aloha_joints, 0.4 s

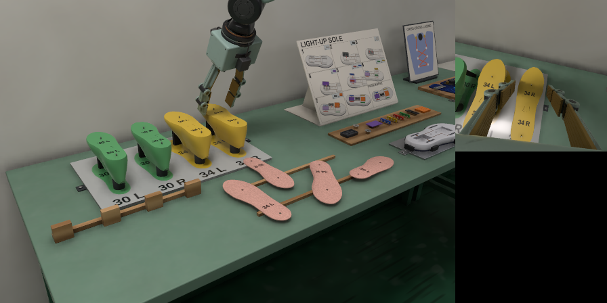R joints 65 42 89 -23 28 39, 395 -917 133, 0 -43 -90, -100 -7 3, 91. Torso joints 27. Camera 1027 97 570, -49 -75 -45, -83 55 0
[1.130, 0.731, 1.547, -0.395, 0.487, 0.677, 0.52, 0.027]

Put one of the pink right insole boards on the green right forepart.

[1.119, 0.700, 1.518, -0.284, 0.646, 0.056, 0.35, 0.027]
